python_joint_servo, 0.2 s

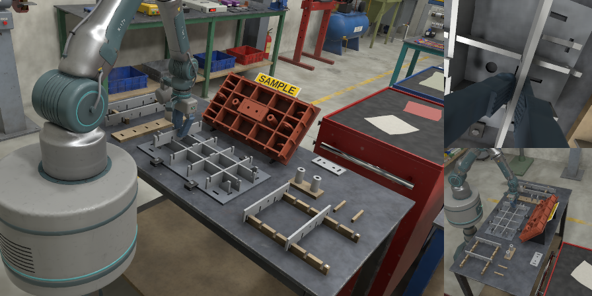R joints 1 35 120 0 24 14, 492 -10 50, 0 0 -100, 25 97 0, 5. Torso joints 255. Base. Camera -545 -656 692, 80 36 -49, 47 -88 12
arm.servo_j([0.021, 0.618, 2.096, -0.002, 0.427, 0.237])
arm.gripper.move(0.005)
torso.move(0.255)
base.move(0.000, 0.000, 0.000)

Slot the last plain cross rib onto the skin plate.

arm.servo_j([0.020, 0.636, 2.096, -0.002, 0.409, 0.238])
arm.gripper.move(0.000)
